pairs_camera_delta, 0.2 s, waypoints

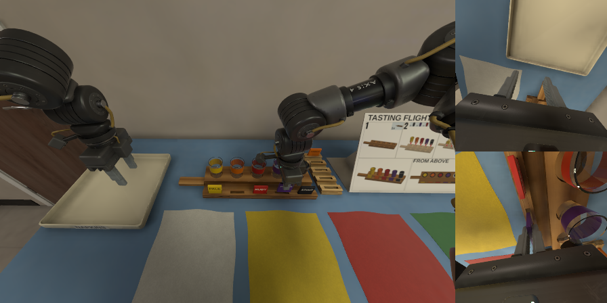R 205 118 537, 17 72 67, 1 -68 73, 7. L -291 62 439, 1 73 68, 1 -68 73, 51. Base. Head 0 43. Camera 1346, 0 -73 -68

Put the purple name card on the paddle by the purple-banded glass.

R: position x=-2 y=+3 z=+3 rotation rx=-0.1 ry=+0.2 rz=+0.2 grip=-3 | L: position x=+1 y=+0 z=+1 | base forward=+0 left=+0 turn_left=+0.0 | head pan=-0.2 tilt=+0.0
